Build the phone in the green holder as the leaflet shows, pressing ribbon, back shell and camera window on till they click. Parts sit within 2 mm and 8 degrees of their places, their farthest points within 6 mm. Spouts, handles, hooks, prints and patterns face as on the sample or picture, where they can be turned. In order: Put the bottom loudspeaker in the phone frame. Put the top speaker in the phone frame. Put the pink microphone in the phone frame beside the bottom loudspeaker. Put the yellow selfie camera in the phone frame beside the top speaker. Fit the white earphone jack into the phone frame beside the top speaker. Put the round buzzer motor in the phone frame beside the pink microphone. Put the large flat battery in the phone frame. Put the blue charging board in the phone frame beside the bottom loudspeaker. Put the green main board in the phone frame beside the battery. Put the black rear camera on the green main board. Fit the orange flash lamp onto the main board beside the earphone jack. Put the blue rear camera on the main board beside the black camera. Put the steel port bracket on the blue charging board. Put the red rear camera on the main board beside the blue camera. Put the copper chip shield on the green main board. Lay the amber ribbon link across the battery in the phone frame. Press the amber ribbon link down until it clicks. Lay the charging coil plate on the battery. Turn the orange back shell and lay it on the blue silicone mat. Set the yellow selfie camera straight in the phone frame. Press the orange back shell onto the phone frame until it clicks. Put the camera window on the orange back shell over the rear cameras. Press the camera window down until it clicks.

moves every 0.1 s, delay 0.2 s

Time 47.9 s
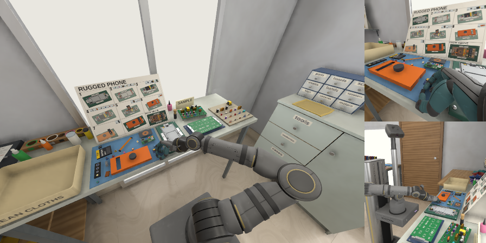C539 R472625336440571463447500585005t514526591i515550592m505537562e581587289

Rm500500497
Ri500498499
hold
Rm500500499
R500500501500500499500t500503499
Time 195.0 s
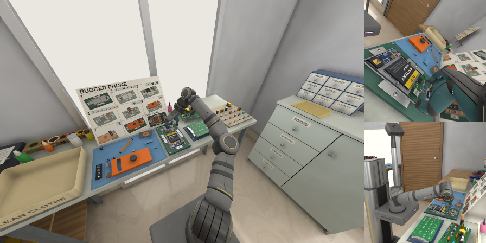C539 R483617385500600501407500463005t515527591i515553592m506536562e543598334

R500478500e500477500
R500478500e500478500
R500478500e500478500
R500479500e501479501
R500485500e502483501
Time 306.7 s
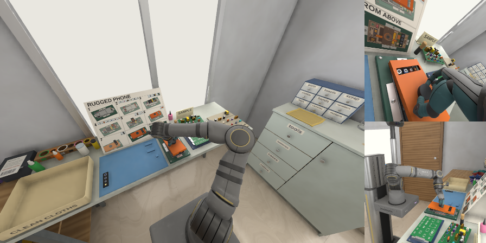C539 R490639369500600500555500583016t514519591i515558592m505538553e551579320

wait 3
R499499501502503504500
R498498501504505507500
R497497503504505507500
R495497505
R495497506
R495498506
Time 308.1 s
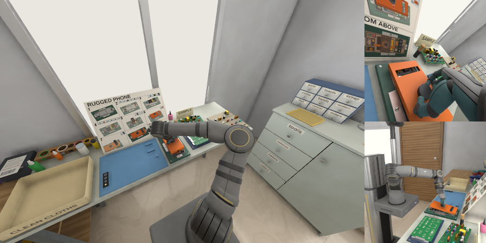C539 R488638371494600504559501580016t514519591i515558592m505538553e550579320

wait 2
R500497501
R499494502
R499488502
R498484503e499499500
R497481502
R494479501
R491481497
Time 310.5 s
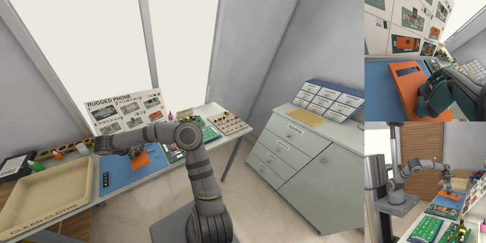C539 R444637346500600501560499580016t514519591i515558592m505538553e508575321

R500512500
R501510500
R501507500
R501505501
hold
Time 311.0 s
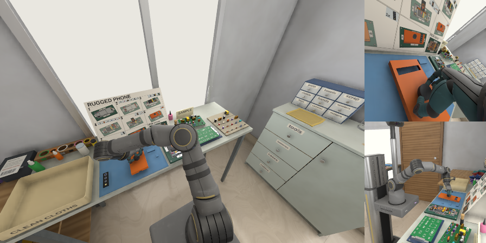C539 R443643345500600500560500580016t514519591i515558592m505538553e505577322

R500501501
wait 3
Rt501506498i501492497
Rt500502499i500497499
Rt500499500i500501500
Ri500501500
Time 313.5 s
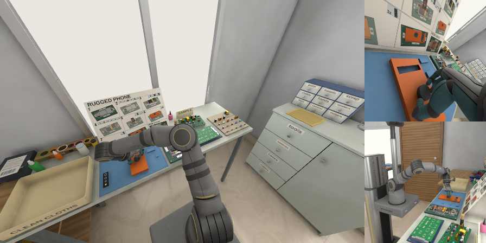C539 R443645345500600500560500580023t514515590i514564591m505536562e505578322

R508491509502487498500e515493499
R509493511502481497500e520491499
R510495512503477497500e523491499
R511496513503475496500
R511497513503474496500
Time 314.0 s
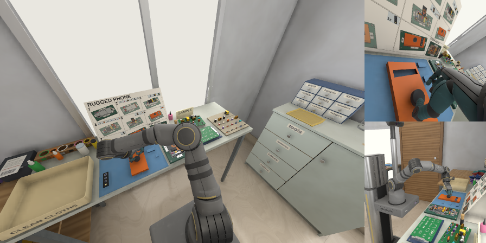C539 R445641347501600502551498586023t514515590i514564591m505537562e509575321

R511497513503474496500
R511497513503474496500
R511498513504475496500e528493496
R511498513504474496500
R511499513503474496500
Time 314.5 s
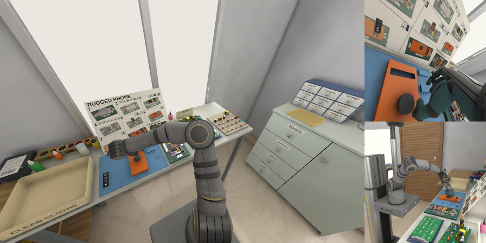C539 R449640352505600507518492598023t514515590i514564591m505537562e519571320

R511498513503474496500
R511498513503474496500
R511499513504475497500e531501496
R511499513503475496500
R511499513503475496500
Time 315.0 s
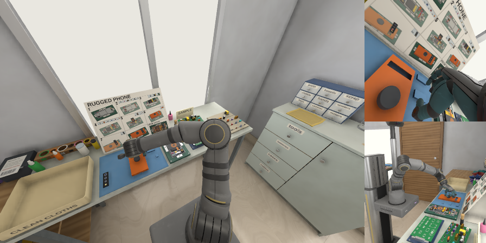C539 R453640357507599514483487598023t514515590i514564591m505537562e530569318

R511499513503474496500
R512499513503474497500
R511500513503474497500
R511500513503474497500
R511500513504474496500
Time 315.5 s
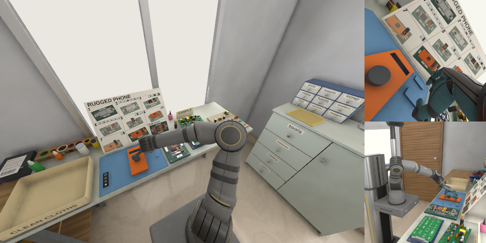C539 R457639363506598521447485584023t514515590i514564591m505537562e544571316

R512500513504475496500e527514499
R512499513504475496500
R511499513503475496500
R511500513503474496500
R511500513503474496500
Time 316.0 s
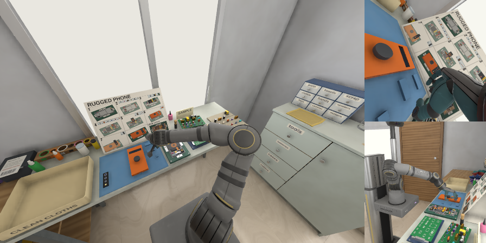C539 R461639368503596527424485563023t514515590i514564591m505537562e553575315

R512500514504474496500
R511500514504474496500e522539512
R511500513504474496500
R511501513503474496500
R512501513503473496500
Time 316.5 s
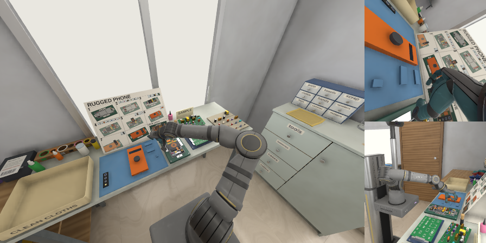C539 R465639373498595531406487532023t514515590i514564591m505537562e561585317

R511501513503473496500
R511501513504473496500
R511502513504474496500
R511502513504474496500
R511502513503474496500
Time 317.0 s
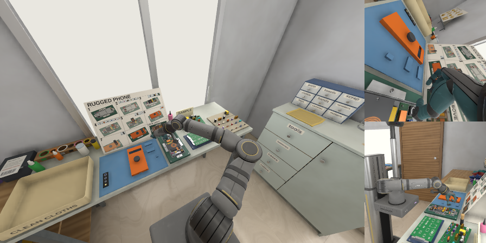C539 R469639378491594533400492497023t514515590i514564591m505537562e565601323

R511502513503475496500e487520513
R510503512503477496500
R509504511503481497500
R506502507502487498500
hold
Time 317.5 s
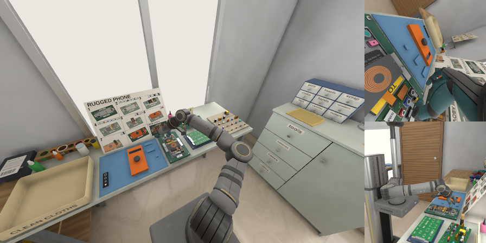C539 R473640383484593534407498464023t514515590i514564591m505537562e561610328

R501500501
hold
hold
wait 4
R500502500507501503500t500505500i500495500
R500503499513501507500t501511500i501489500
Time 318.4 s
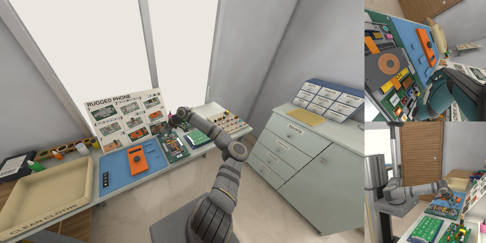C539 R475641385482593533412500453023t514515590i514564591m505537562e559611329

R501505498519500510500t501511500i501489500
R501505498521500511500t500500499i500499500
R501505499522500511500t500501499i501498499m500500498
R500505499521500511500t499497500i500498500m500500501
R500505500515500508500t500501500m500500501e515521486
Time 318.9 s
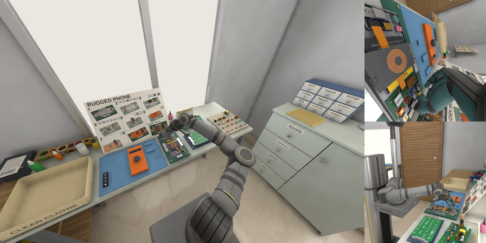C539 R475642385473581553411500454012t514522590i514556591m505537562e567616323

R499505502t500503501m500500501
R499505503
R498504503t500501500i500498500
Rt501504498i501495498m500500498
Rt500501500i500499500m499500500
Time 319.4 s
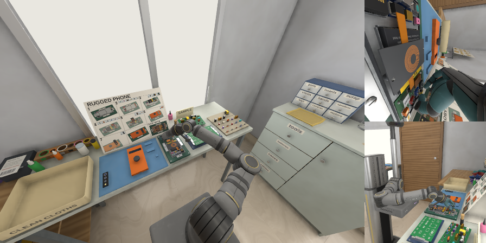C539 R474643386468571563411500454007t514525591i515553592m505536562e571621320

Rt501503499i501497499m500500499
R500500501t500500501i499502501m500500501
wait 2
Rt500504500i501495500
Rt500505500i501495500
Ri501495500
Rt500499500i500499500
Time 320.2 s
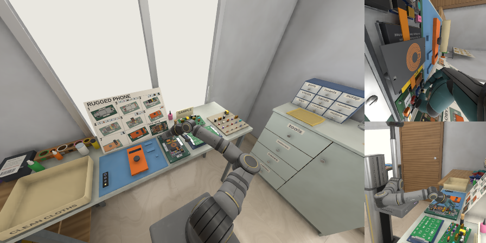C539 R474644386468571563411500454002t515528591i515550592m505536562e570621321

Rt500501498i500498498m500500499
Rt500502498i500497498m500500497
Rt500504498
Rm500500497
Rt501503499m500500497
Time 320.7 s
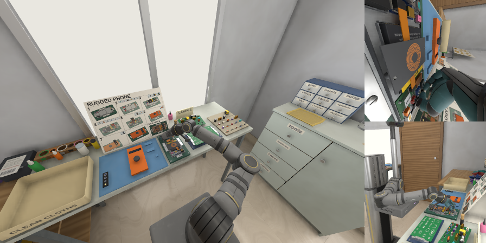C539 R474644386468571563411500454000t515529590i515548591m505536561e570621321

hold
Rm500500498
hold
hold
R500499500495500497500
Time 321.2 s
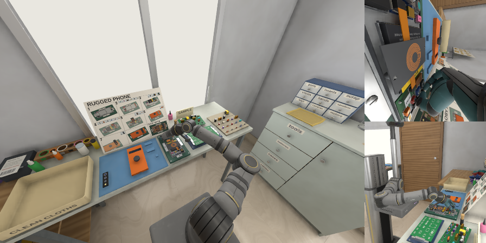C539 R474644386468571563411500454000t515530590i515548591m505537557e570621321

R500499501489500494500
R500499501483499491500
R500499501481500490500
R500499501479500489500
R499499502478500489500
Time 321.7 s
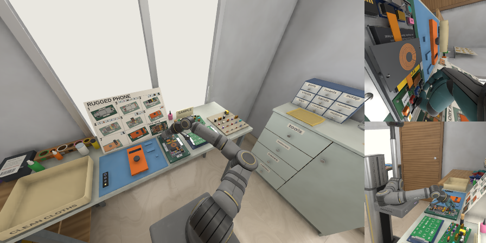C539 R475644386472579554411500454000t515530590i515548591m505536556e568618323

R499500503477500488500
R498500503477500488500
R498500503478500488500
R498500503478500488500
R498500503478500488500
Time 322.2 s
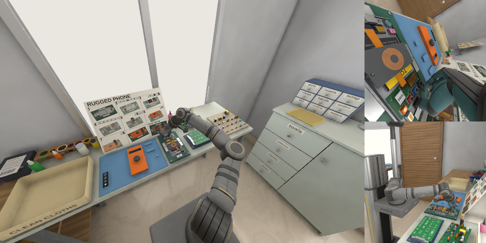C539 R475644386487596525411500454000t515530590i515548591m505536556e554610332

R498501503478500488500
R499500502484500491500
hold
hold
hold
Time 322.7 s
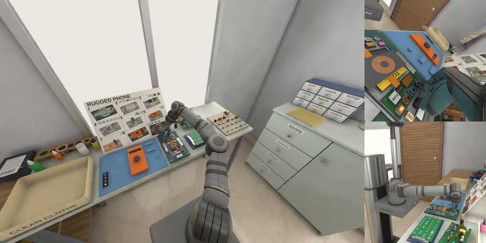C540 R468645390501600499411500454000t515530590i515548591m505536556e532608341

hold
hold
hold
R500499499
R501499498
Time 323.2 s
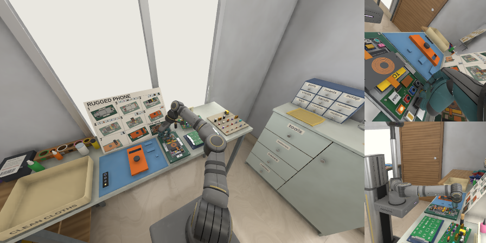C540 R468645390501600499411500454000t515530590i515548591m505536556e532608341

R502499497
R502500497
hold
Rt499502499i501496498m500501499
hold
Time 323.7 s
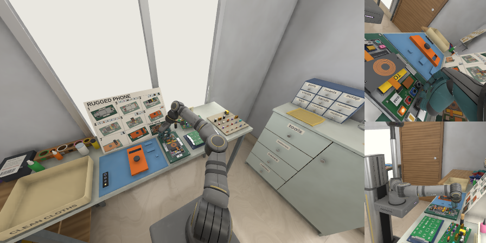C539 R475645385501600499411501453000t515530590i515548591m505536556e540608337

hold
hold
R500500499
hold
hold
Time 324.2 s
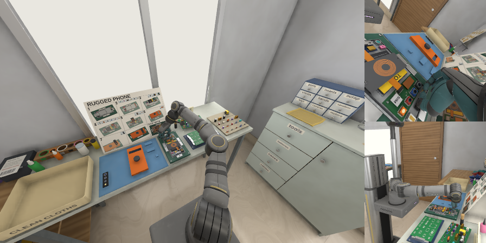C540 R468645389501600499411500454000t514529590i516547591m505537555e533608340

R500500500
hold
hold
Ri500498499
Rt500501500i500499500
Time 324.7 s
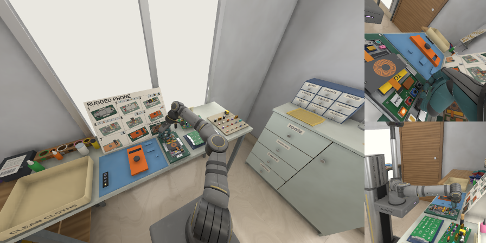C540 R468645389501600499411500454000t514529590i516547591m505537555e534608340

Rt500499500i500501500
Rt500498500
Rt500497500i500503500
Ri499504500m500500502
Ri499504500m500499504
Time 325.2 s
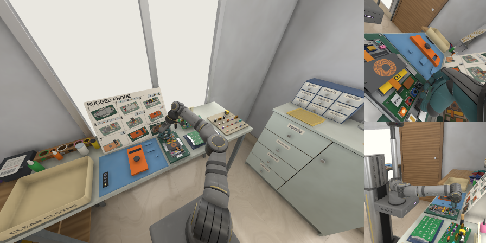C540 R468645389501600499411501454002t514528590i516548591m505537555e534608340

Rm500500505
Rt501500500m500500504
Rm500500502
Rm500500502
hold
hold
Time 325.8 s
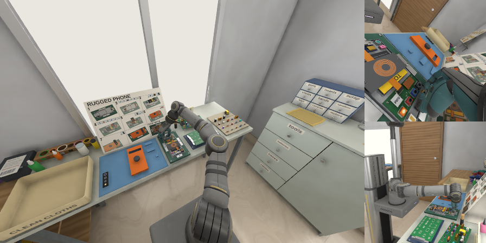C539 R475645385501600499412500453005t515527590i515552591m505537561e540608336

R500496500e500501500
R500492500e499502501
Re499499500
R500495500
hold
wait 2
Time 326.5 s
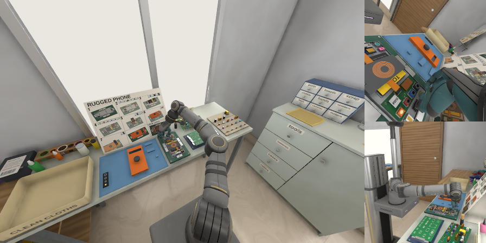C540 R468644389501600499411500454005t515527590i515552591m505537562e533608340

R498497497500503500500t500497500i500503500
R495495493500507500500t499491501i499509500
R490494487500513500500t499488501i499512500
R486494482500519500500t499489501
R483495479500524501500t499494500e529494489
R481496477500526501500i499502500
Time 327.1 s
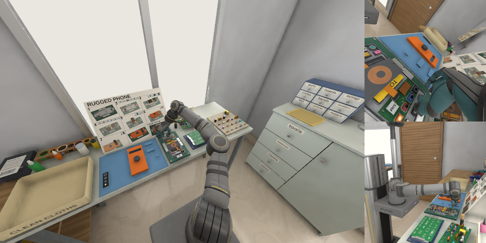C540 R467642387501600499409501459016t514520591i514559592m505537562e536607340

R481497476500527501500
R480497476500527501500
R481498476500527500500
R481499476500527500500
R481499476500526500500
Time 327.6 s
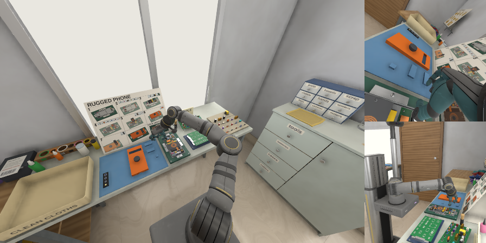C539 R466641374501600499400501495024t513514591i513565592m505537562e554601330

R481499476500526501500
R481499477500527501500e495462483
R481499476500527501500
R480500476500527500500
R481500476500527500500
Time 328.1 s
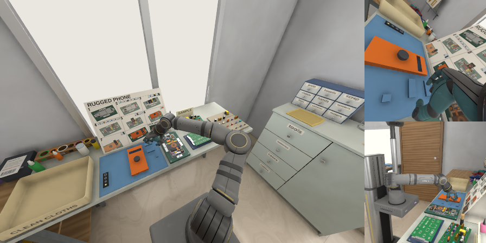C539 R459641365500600499404501527024t513514591i513565592m505537562e554590325

R481500477500527500500
R481500477500527501500
R481500477500527501500e460459469
R480501476500527501500e458465469
R480502476500527500500e457472472
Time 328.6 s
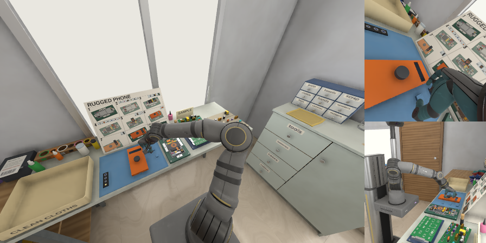C539 R451641355500600500422501562024t513514591i513565592m505537562e541568313

R481502478500526500500e458479475
R485502482501524500500e465486481
R489502487501520501500
R494502492501513501500
hold
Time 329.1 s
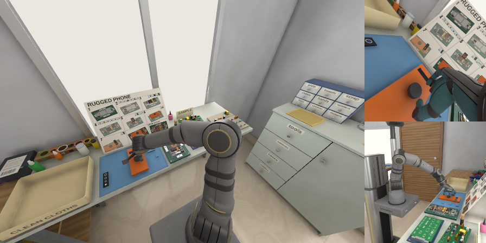C539 R444642347500600500447500585024t513514591i513565592m505537562e526560304

hold
R500500500
hold
hold
hold
hold
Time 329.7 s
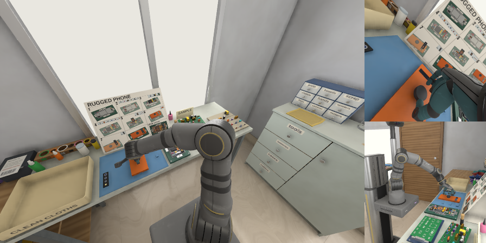C539 R443642345499600500455499589024t513514591i513565592m505537562e524559303

hold
R500505501
R501510500499500499500
R501512500
R500510500
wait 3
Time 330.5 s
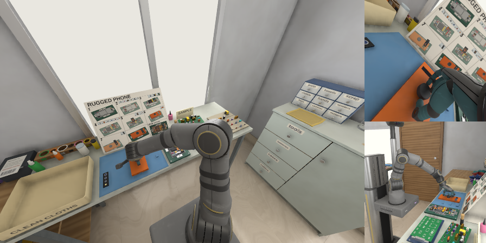C539 R443646345500600500455501589024t513514591i513565592m505537562e523560305

R501500501
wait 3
Rt500503500i500497500
Rt501505499i501495500
hold
Ri501495500
Ri500495500
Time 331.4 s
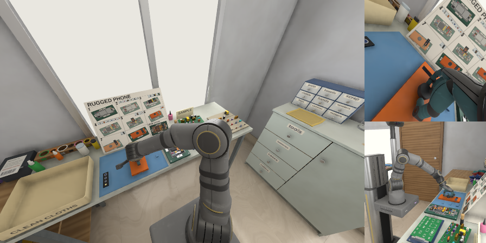C539 R443646345500600500455501589020t514517591i514561592m505537562e523560305

Rt499499500i500498499
Rt500503499i501496498m500500498
Rt500507498i501493497m500500497
Rt500508498i501493497
Rt501509498i502490497m500500497
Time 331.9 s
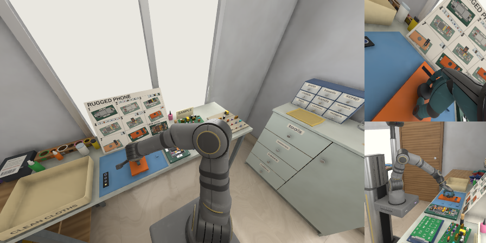C539 R443646345500600500455501589017t514518590i514558591m505537561e523560305

Rt501509498
Rm500500497
hold
Rm500500497
hold
R501498500
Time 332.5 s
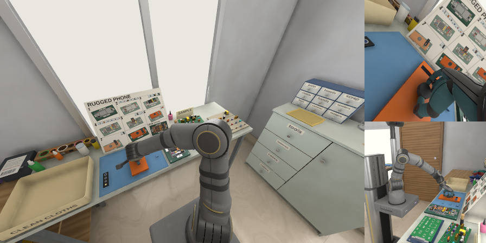C539 R443646345500600500455501589015t514519591i515558591m505537556e523560305

R501496501m500500498
R506490503500501500500
R515483508
R528479514e522491481
R540479521e531493480
R549482526e539497485
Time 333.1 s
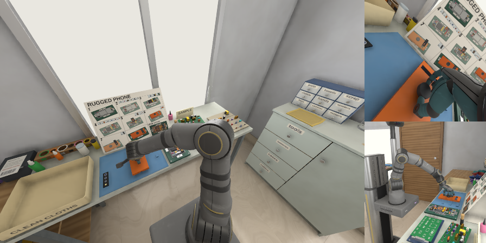C539 R444644346500600500455501589015t514519591i515558592m506537553e524559303

R555487529e544503490
R557490530e547508495
R558493530e548512497
R558496530500501500500e547515498
R558498530
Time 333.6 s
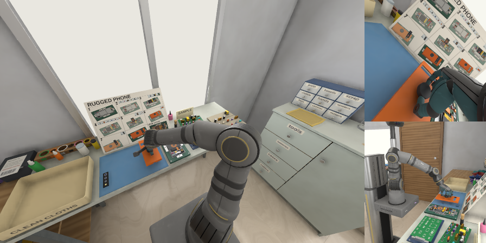C539 R462637355500600500455500589015t514519591i515558592m506537553e539558298

R555501529
R549503526
R539505520
R526506514
R515506508
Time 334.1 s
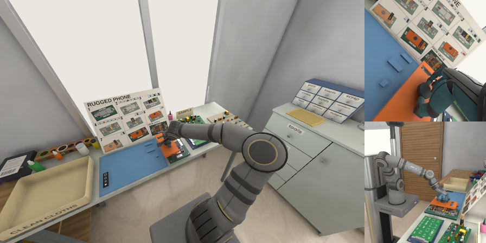C539 R485637367500600500456500590015t514519591i515558592m506537553e557566297

hold
hold
hold
hold
hold
